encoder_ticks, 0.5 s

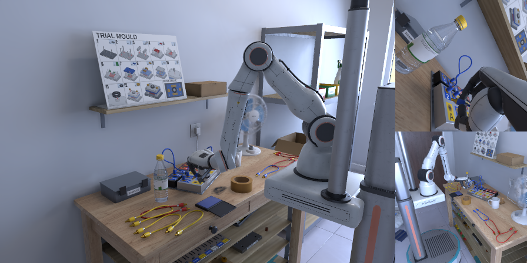R joints -36 37 133 81 -73 -10, 575 122 81, 40 -39 -83, 89 -4 45, 0, tips 21 52 152, 26 81 156, 9 64 88, -14 61 79, -31 59 72. Torso joints 555. Base. Camera -311 1085 641, 65 -71 -25, -74 -67 0
1644,2469,3563,2969,1220,1935,0,21,52,152,26,81,156,9,64,88,-14,61,79,-31,59,72,555,0,0,2048

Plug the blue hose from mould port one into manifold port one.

1624,2417,3533,3194,1213,1824,0,28,79,138,32,54,137,9,64,88,-14,61,79,-30,59,72,555,0,0,2048
